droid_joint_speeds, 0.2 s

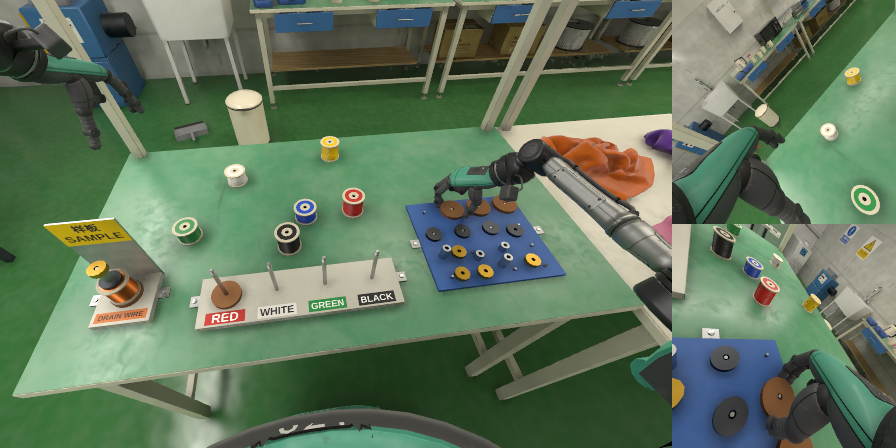R joints 39 47 -35 59 88 -59 -60, 550 -373 22, 0 0 -100, 69 72 1, 53, tips 15 12 124, 24 80 125, 6 80 125, -10 40 64, -21 39 58. L joints 63 46 -38 76 63 -74 -2, 623 322 268, 0 -1 -100, -96 29 -1, 96, tips 15 12 123, 24 -105 124, 6 -106 125, -10 -40 66, -21 -39 60. Torso joints 338. Base. Head -8 49. Camera 95 -10 569, 62 -9 -78, -13 -99 1

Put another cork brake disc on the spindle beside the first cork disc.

[0.01, 0.04, 0.01, 0.07, -0.01, -0.03, 0.06, 0.61, 0.001, 0.008, 0.000, -0.002, -0.011, 0.003, 0.000, -0.005, -0.001, 0.000, 0.003, -0.008, 0.005, 0.000, -0.006, 0.00, 0.00, 0.00, 0.00, 0.00, 0.00, 0.00, 0.00, 0.000, 0.000, 0.000, 0.000, 0.000, 0.000, 0.000, 0.000, 0.000, 0.000, 0.000, 0.000, 0.000, 0.000, 0.000, 0.000, 0.000, 0.000, 0.00, 0.00, 0.00]
